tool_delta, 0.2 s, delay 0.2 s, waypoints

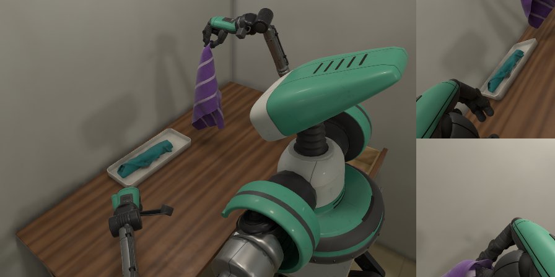R -19 457 1112, -50 83 26, -73 -56 40, 0, tips 13 34 125, 21 47 124, 7 49 125, -10 43 56, -22 42 51. L -245 772 639, -10 94 34, 24 35 -91, 25, tips 15 -27 124, 24 -67 125, 7 -67 125, -10 -41 65, -22 -39 60. Base. Camera 1708, -2 62 78, 100 4 0

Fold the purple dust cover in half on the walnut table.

R545515483494509488500t506533486i499489495m498487493r500500500l500500500 L500500500500500502501t500501500i500500500m500500500r500500500l501500499 B500500500
